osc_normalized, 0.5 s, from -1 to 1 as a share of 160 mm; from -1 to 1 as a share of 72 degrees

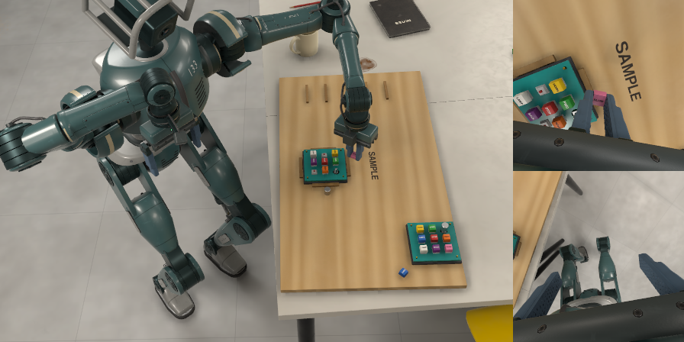R 322 -144 374, 0 0 -100, 0 -100 0, 110. L 424 346 70, 0 0 -100, 97 24 0, 17. Base. Camera 1239 -591 1450, -53 38 -76, 66 75 -8

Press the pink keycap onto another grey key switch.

[0.000, 0.000, 0.000, 0.000, 0.000, 0.000, -1.00, -0.281, -0.531, -0.010, 0.002, -0.004, -0.661, 1.00, 0.000, 0.000, 0.000]
